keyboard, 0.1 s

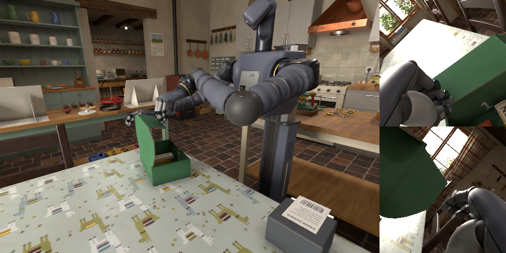R -276 301 925, -50 71 -50, -51 -70 -50, 78, tips 15 1 124, 21 94 125, 4 93 125, -12 94 122, -27 95 107. L -112 205 737, -23 97 -10, 88 26 41, 0, tips 14 -41 124, 22 -50 125, 4 -49 125, -13 -50 121, -27 -52 109. Base. Camera 433, 0 30 95, 100 1 0

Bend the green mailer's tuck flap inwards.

L> a1 f3
